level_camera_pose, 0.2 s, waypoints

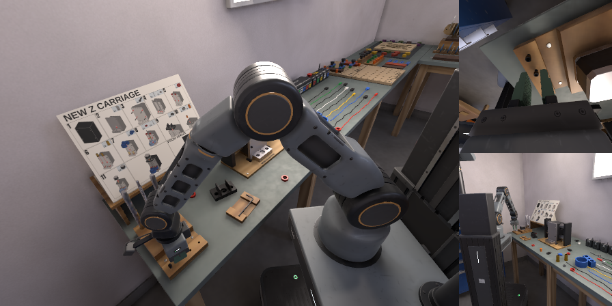R -193 578 315, -1 100 0, -55 -1 84, 20. Base. Camera 637, -5 61 79, 100 8 0
R452644329499600500445499584020 B500500500

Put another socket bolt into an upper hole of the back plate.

R452645329499600500446499584020
